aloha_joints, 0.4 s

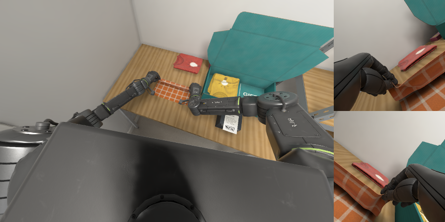R joints 64 24 -119 89 -20 -70 130, 563 -65 886, 56 10 -83, 83 -5 55, 0, tips 13 37 105, 20 42 105, 6 40 107, -11 38 102, -23 40 92. L joints 20 32 -42 81 -7 -10 55, 602 157 886, 50 -28 -82, -80 21 -56, 0, tips 10 -42 102, 19 -41 105, 0 -44 108, -11 -38 102, -23 -40 92. Torso joints 844. Base. Camera 113 12 1490, 40 7 -91, 18 -98 0
[0.357, 0.566, -0.737, 1.413, -0.128, -0.175, 0.953, 0.00, 0.010, -0.042, 0.102, 0.019, -0.041, 0.105, 0.000, -0.044, 0.108, -0.011, -0.038, 0.102, -0.023, -0.040, 0.092, 1.113, 0.416, -2.074, 1.559, -0.353, -1.226, 2.265, 0.00, 0.013, 0.037, 0.105, 0.020, 0.042, 0.105, 0.006, 0.040, 0.107, -0.011, 0.038, 0.102, -0.023, 0.040, 0.092, 0.844, 0.000, 0.000, 0.000]

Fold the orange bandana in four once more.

[0.209, 0.552, -0.648, 1.444, -0.198, -0.128, 0.935, 0.00, 0.015, -0.060, 0.093, 0.016, -0.029, 0.099, 0.004, -0.032, 0.102, -0.011, -0.039, 0.102, -0.023, -0.040, 0.092, 0.953, 0.425, -1.988, 1.561, -0.454, -1.268, 2.226, 0.00, 0.016, 0.064, 0.093, 0.016, 0.027, 0.099, 0.004, 0.031, 0.102, -0.011, 0.038, 0.102, -0.023, 0.040, 0.092, 0.843, 0.000, 0.000, 0.000]
